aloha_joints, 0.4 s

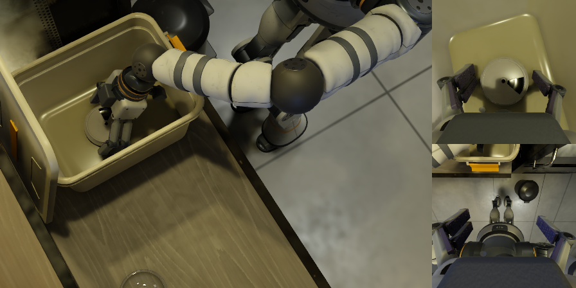R joints 161 13 85 80 -36 -106 72, 280 -24 1154, 0 0 -100, 0 -100 0, 120. L joints 123 11 56 79 -96 -49 60, 576 43 820, 50 -6 -86, -24 -97 -7, 107. Torso joints 415. Camera 670 484 1994, -22 -23 -95, -85 52 7
[2.145, 0.193, 0.971, 1.387, -1.667, -0.851, 1.039, 0.89, 2.815, 0.229, 1.478, 1.393, -0.635, -1.851, 1.260, 1.00, 0.415]

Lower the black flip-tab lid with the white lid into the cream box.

[2.218, 0.226, 1.030, 1.403, -1.597, -0.928, 0.969, 0.89, 2.818, 0.229, 1.479, 1.392, -0.634, -1.853, 1.261, 1.00, 0.415]
